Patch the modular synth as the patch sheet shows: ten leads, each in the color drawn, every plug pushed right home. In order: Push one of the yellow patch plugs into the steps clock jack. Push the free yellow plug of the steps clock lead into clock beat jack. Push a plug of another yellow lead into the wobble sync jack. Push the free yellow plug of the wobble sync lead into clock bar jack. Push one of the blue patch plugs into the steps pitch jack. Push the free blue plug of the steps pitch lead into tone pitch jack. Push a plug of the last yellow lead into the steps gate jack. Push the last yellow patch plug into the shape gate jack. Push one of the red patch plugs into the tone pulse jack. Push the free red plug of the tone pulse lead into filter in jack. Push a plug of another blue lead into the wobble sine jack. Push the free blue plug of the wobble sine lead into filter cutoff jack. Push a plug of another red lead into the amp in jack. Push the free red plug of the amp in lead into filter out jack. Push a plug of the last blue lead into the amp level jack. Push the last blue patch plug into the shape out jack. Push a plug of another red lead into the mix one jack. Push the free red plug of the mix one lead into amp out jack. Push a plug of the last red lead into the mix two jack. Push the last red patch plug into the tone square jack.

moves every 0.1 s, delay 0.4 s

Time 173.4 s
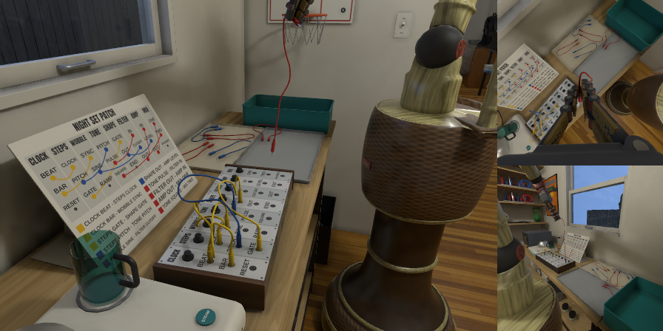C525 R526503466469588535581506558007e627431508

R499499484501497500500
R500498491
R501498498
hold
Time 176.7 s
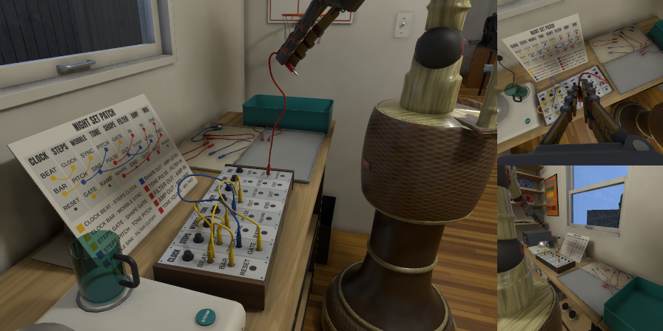C525 R517524414441573535555505583007e613446475

R493564509510480526500
R491564510510481525500
R489564510510483522500
R487562510507488515500
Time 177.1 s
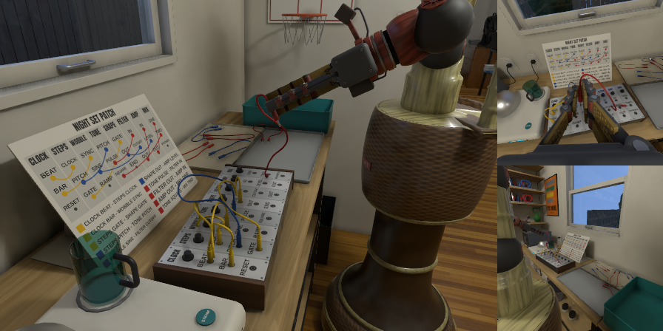C525 R513544406415545526533508594007e614457468

R487556510503493508500
R491542508
R497529505
R500515503
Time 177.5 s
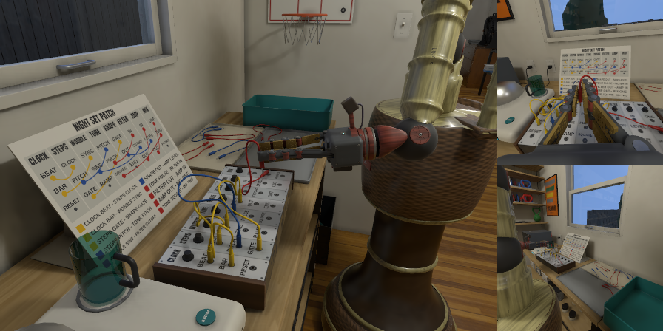C525 R508574410400508504504500600007e606486460

R501507502
R500502502
hold
hold
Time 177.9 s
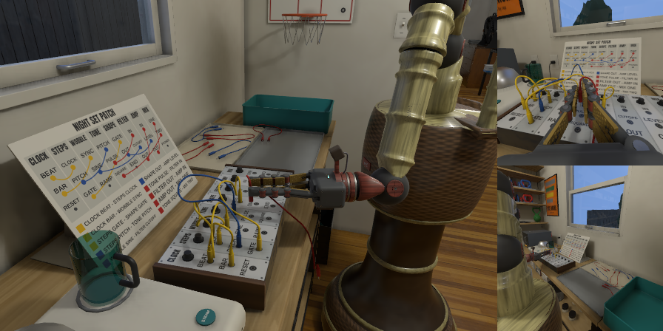C525 R505590411400503501501499600007e602497457

R501498501
hold
hold
hold
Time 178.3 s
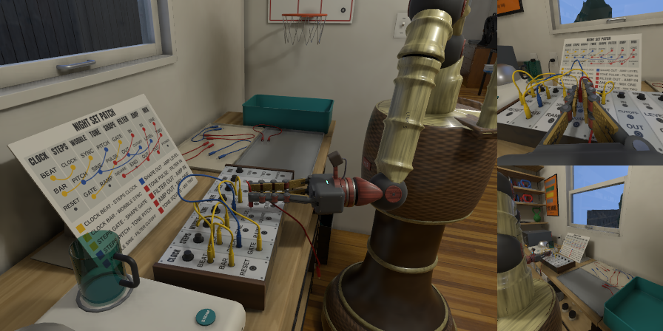C525 R505593412400504501501499600007e601499456

hold
hold
hold
hold
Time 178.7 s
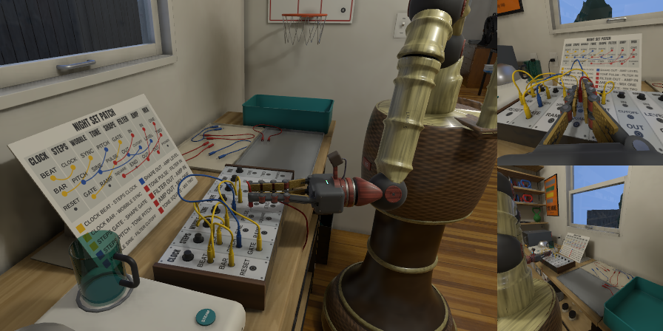C525 R505593412400504501501499600007e601499456

hold
hold
hold
hold
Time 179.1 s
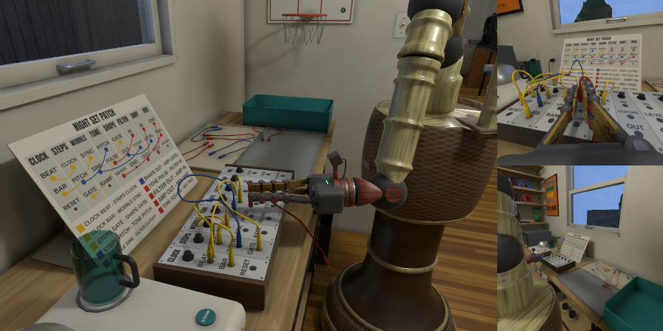C525 R505593412400504501501499600007e601499456

hold
hold
hold
hold
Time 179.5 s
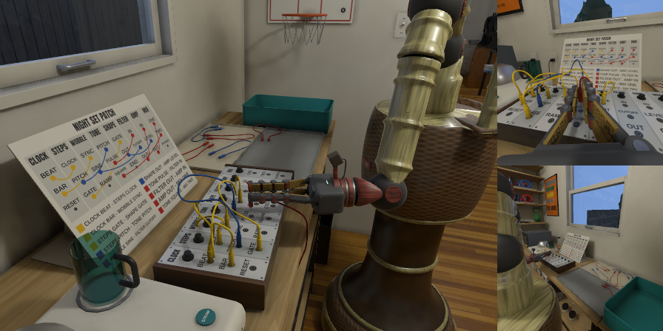C525 R505593412400504501501499600007e601499456

hold
hold
hold
hold
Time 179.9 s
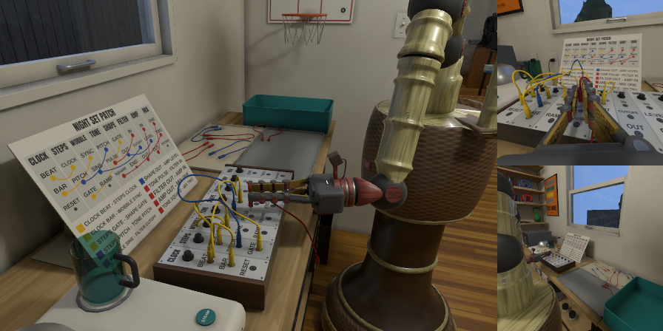C525 R505593412400504501501499600007e601499456

hold
hold
hold
hold
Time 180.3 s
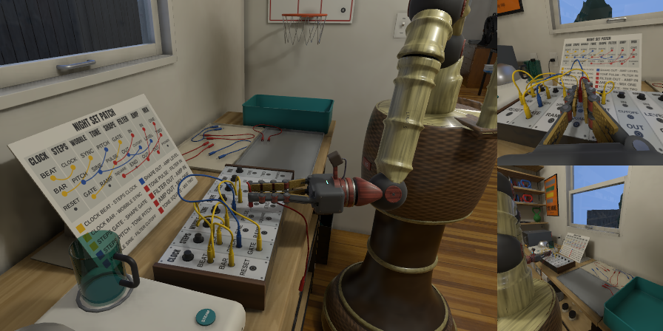C525 R505593412400504501501499600007e601499456

hold
hold
hold
hold
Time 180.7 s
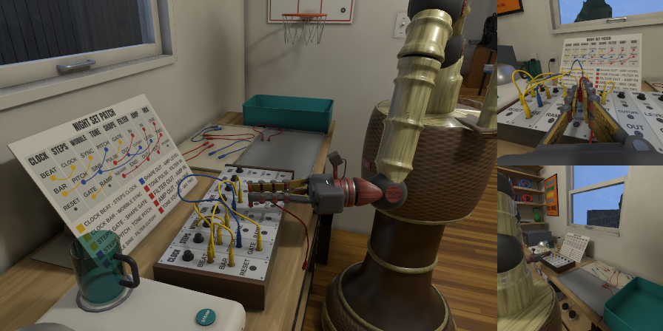C525 R505593412400504501501499600007e601499456

hold
hold
hold
hold
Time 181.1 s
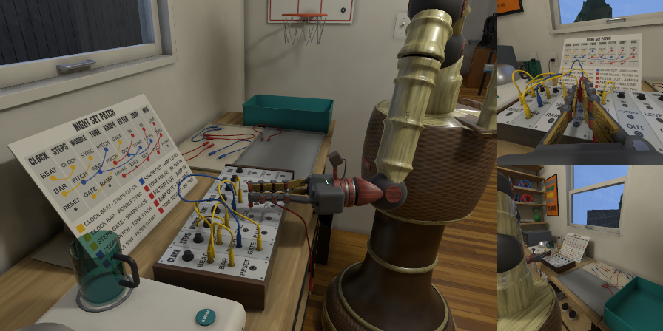C525 R505593412400504501501499600007e601499456

hold
hold
hold
hold
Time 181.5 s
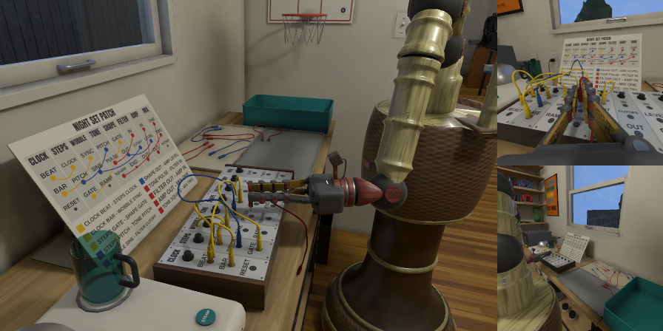C525 R505593412400504501501499600007e601499456

hold
hold
hold
hold
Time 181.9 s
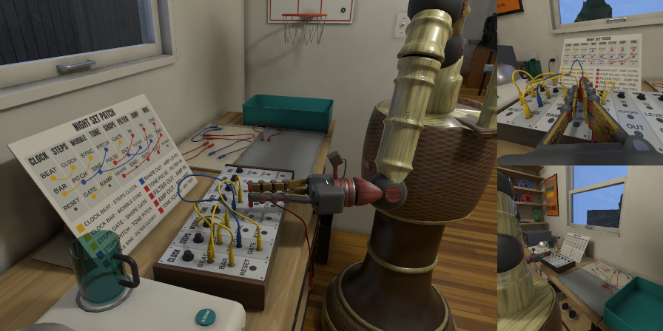C525 R505593412400504501501499600007e601499456

hold
hold
hold
hold
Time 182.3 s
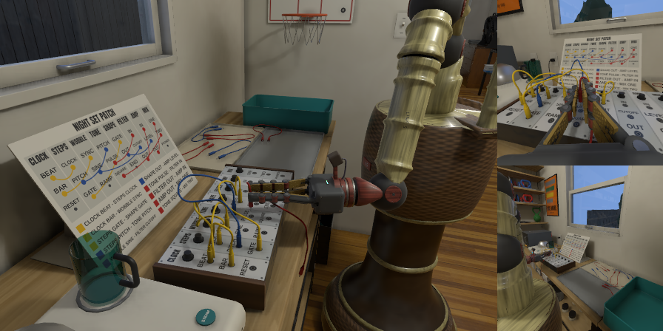C525 R505593412400504501501499600007e601499456

hold
hold
hold
hold
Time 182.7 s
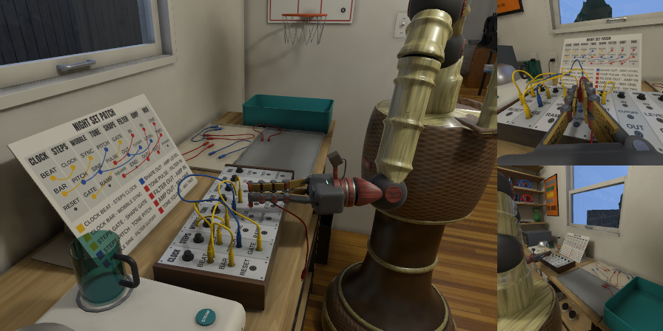C525 R505593412400504501501499600007e601499456

hold
hold
hold
hold
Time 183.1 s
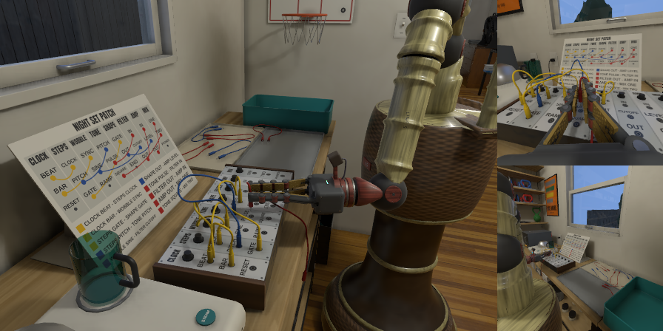C525 R505593412400504501501499600007e601499456

hold
hold
R502501501
R502505501500500501500
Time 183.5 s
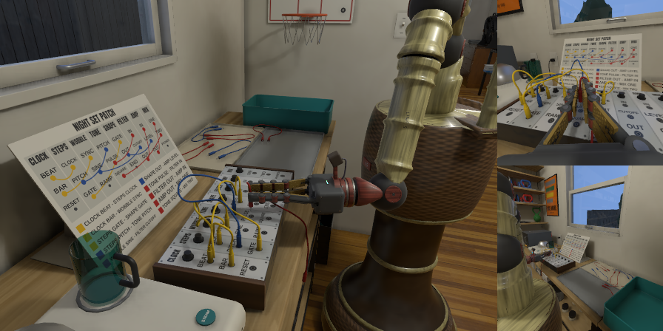C525 R505593412400504501501499600007e601499456

R502506501
R501504500
R501503500500500500500
R501505502
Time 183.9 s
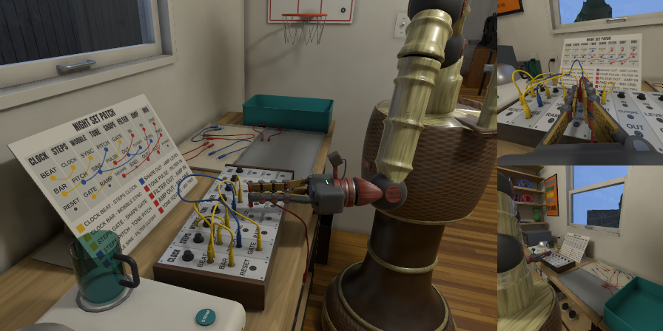C525 R505593412400504501501499600007e601499456

R501506502
R501508501
R501507501
R501508501
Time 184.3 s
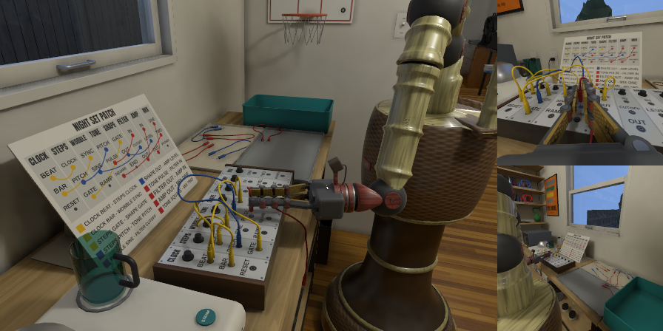C525 R505596411400503501501499600007e601502455

R501510501
R501511501
hold
hold
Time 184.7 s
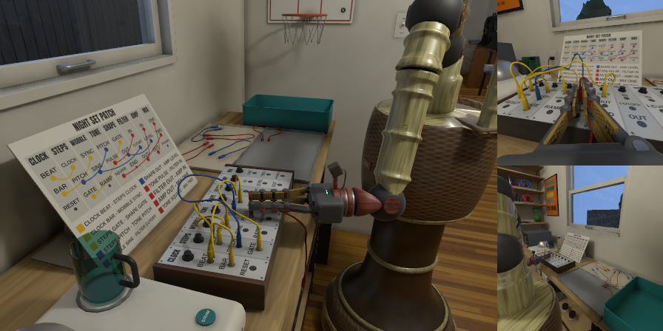C525 R505598412400502501501499600007e600505454

hold
hold
hold
R501504502
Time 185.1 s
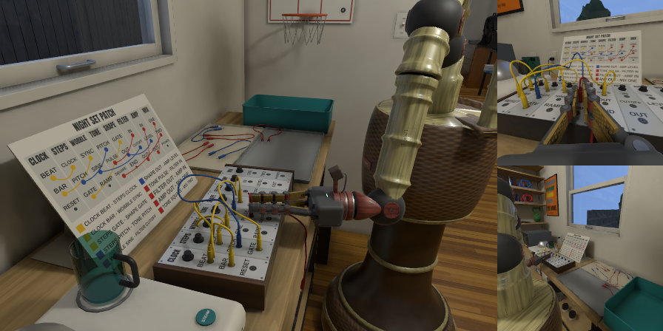C525 R505599412400500501501499600008e600507453

R501500502500499497510
R501499502500499497509
R501499501500500498500
hold
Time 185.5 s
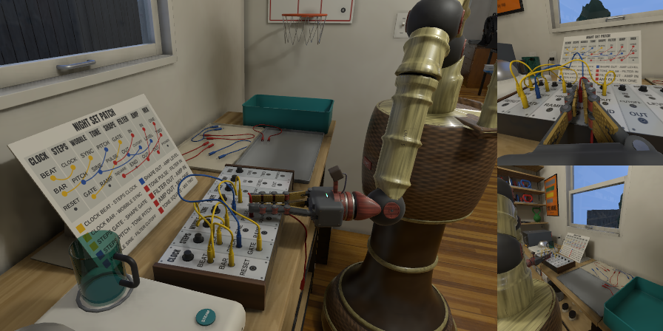C525 R505599412400500501501499600008e600507453

hold
R501497502
R502497502
R507497502
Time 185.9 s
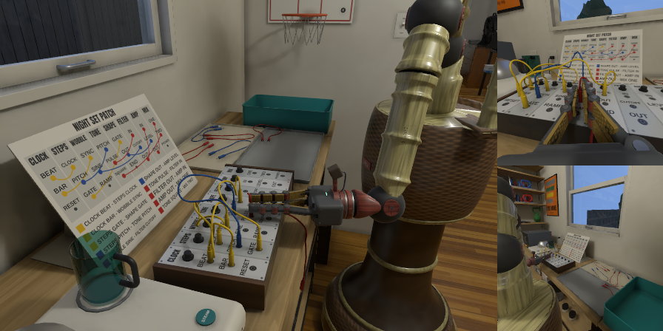C525 R505600411400502501501498600010e600506454

R516497501500500500513
R535496500
R554495498
R566496497
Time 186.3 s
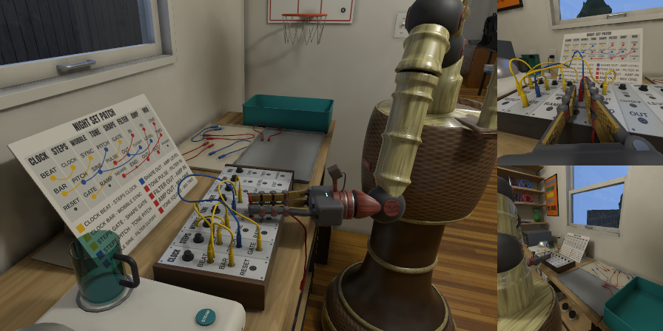C525 R505600411400503501501498600017e601505454

R569498494499502501500
R568505493499504501500
R563515493500505501500
R545535499500505501500
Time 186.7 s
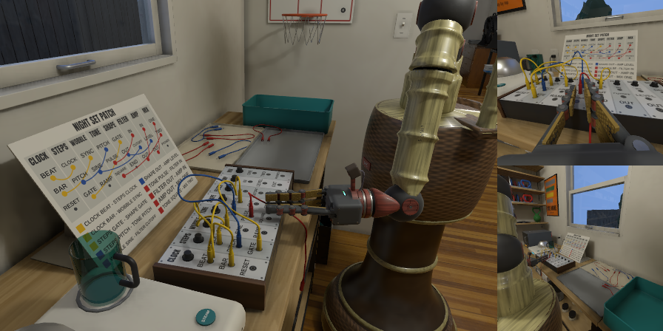C525 R518599412400503501501498600017e608502452

R525554505500505501500
R511564510500505501500
R506564510500505500500
R505561511500504500500
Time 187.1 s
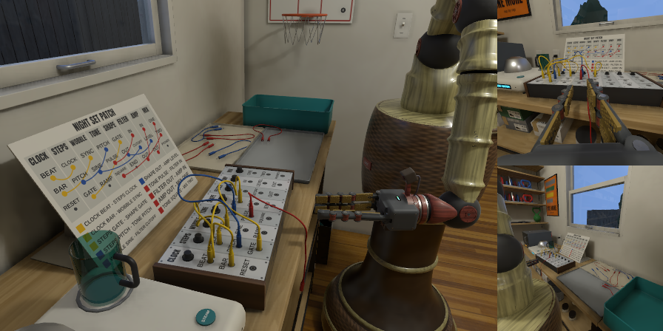C525 R548603409400502505505499600030e626507444

R505559510499504500500
R505557510499504500500
R504556509499503500500
R504556509500503500500
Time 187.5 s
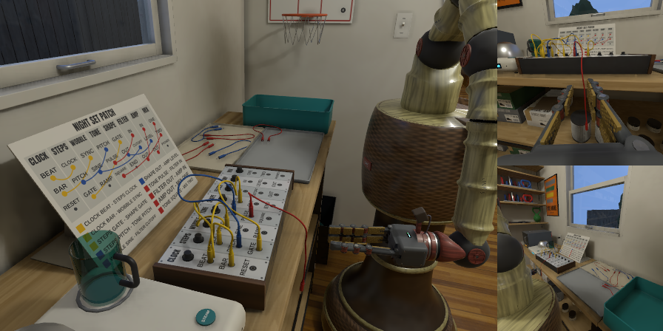C525 R552626412401501512512499599030e627526439

R504555509500502499500
R504550508500501499500
R503535506e506545522
R502519504
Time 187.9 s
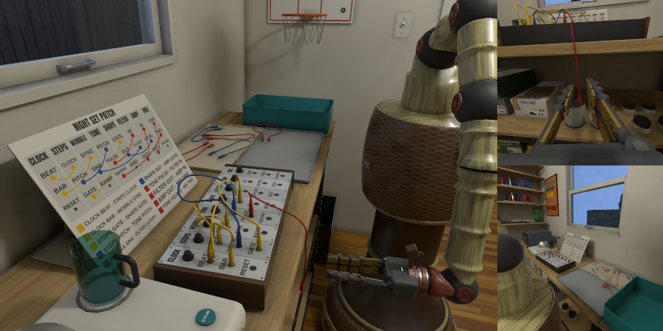C525 R554653416402499519519500598030e627558437

R501505502
hold
hold
hold
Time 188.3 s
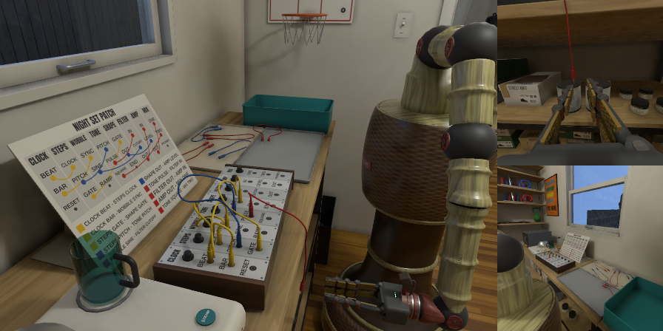C525 R555671418402499522522499598030e628574441

hold
R501498501
R501498500
R500497500
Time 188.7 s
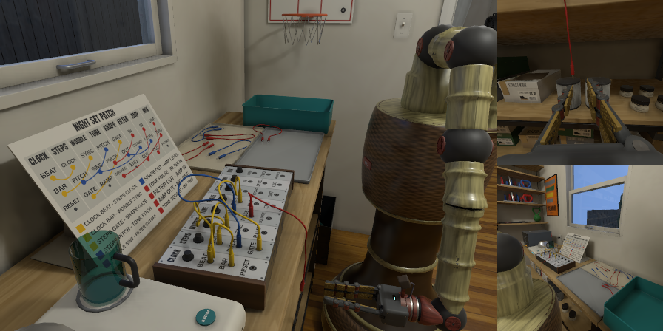C525 R555673419402500521521499598030e629576444

hold
hold
hold
R498491499500501500496
R493483496
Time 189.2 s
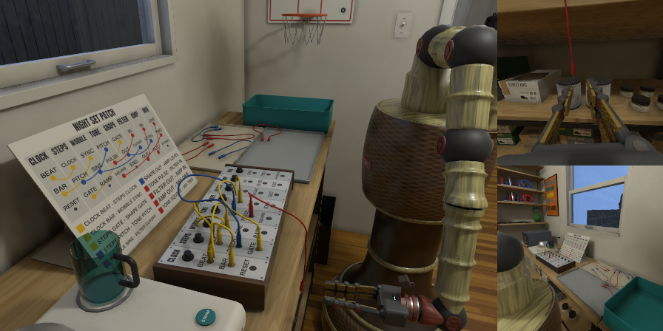C525 R555672418402500521521499598030e629575444

R481474493
R470471496501501500500
R464476500
R467488506
R478496506
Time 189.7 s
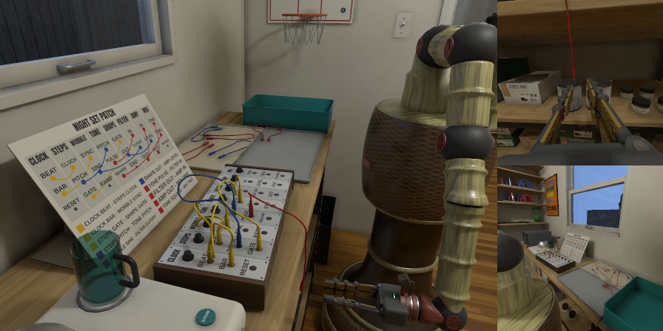C525 R554669417402500522522500598029e628573443

R489498504
R497498502
hold
hold
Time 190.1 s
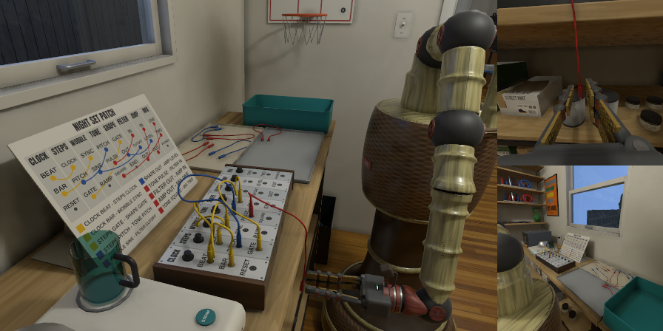C525 R539661417403500523523499597026e618565442

R501498501500500500474
hold
hold
hold
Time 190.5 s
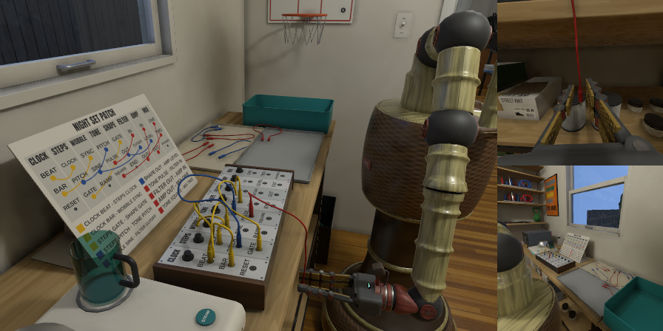C525 R537661417403500523523499597026e617565443

hold
hold
hold
hold
hold
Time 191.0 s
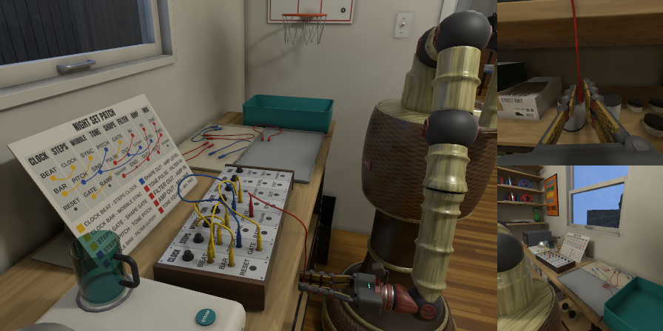C525 R537661417403500523523498597009e617565443

hold
hold
hold
R505493500
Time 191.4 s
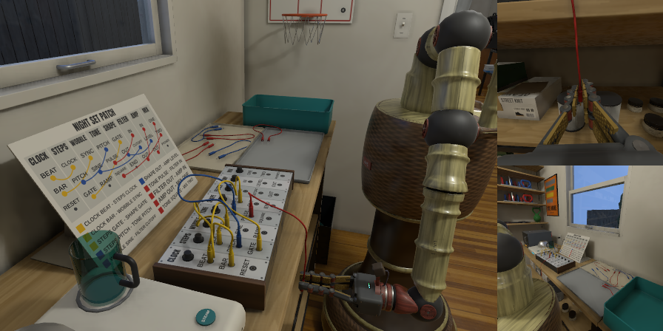C525 R537661417403500523523498597008e617565443

R510485499
R516468497
R519453496
R514440496
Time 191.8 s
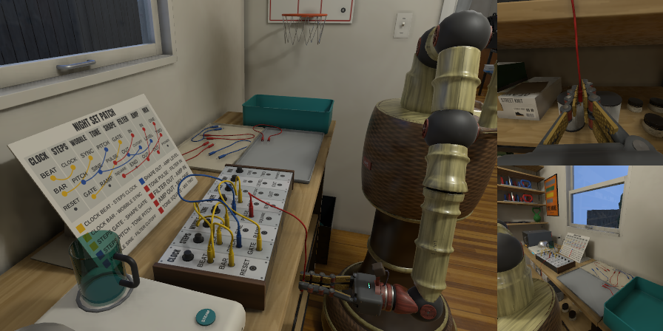C525 R538661417403500522522498597008e617565442

R505434499499501499500
R500433500498501495500
R499434501498501492500
R498433502498501490500
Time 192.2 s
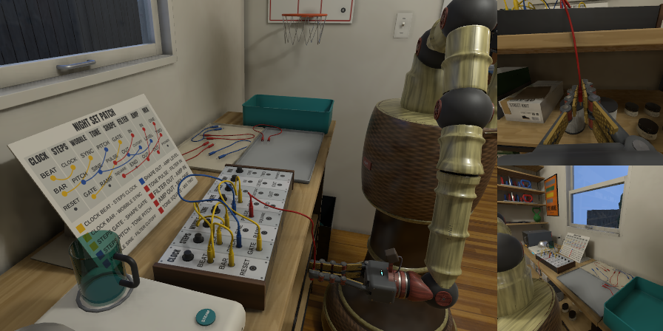C525 R544644416402501521521498598008e621547440

R496432503497502488500
R493431505497502487500
R489432508497502487500
R487433509497501487500
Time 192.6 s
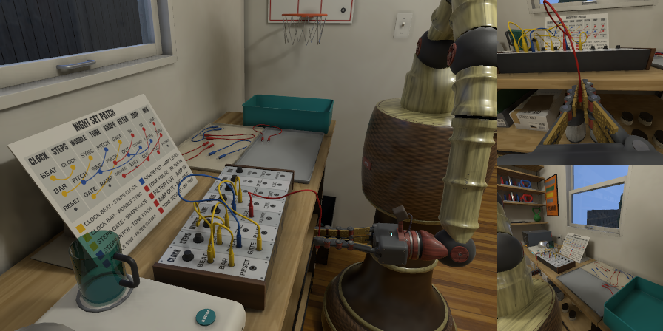C525 R544622416403510521521499598008e621523442

R487433508497501487500
R488432508497501487500
R487433508497501487500
R483435510497501487500
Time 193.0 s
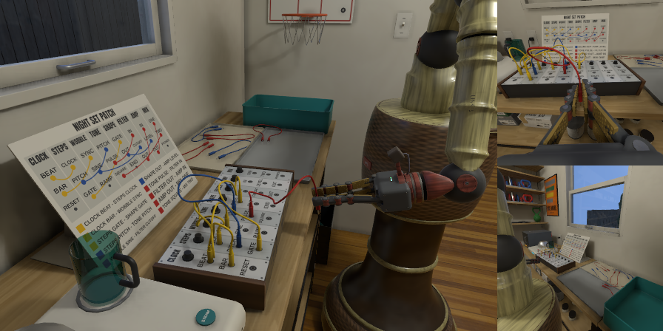C525 R539592418407531521521499598008e621482458

R476439514497501487500
R465453520496501487500
R454470526496500487500
R446488531497500487500
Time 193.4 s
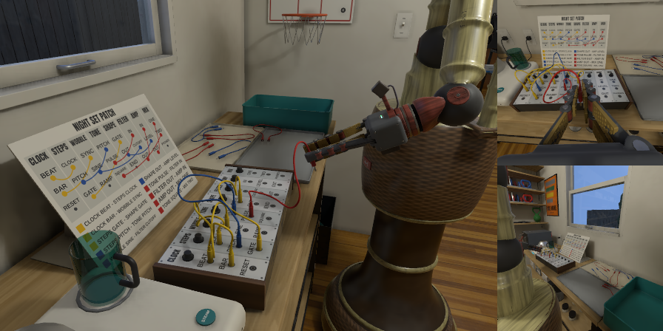C525 R535569421414546519521499598008e622462471

R444500531497500487500
R450517529497500487500
R459531525497500488500
R476548516497500488500
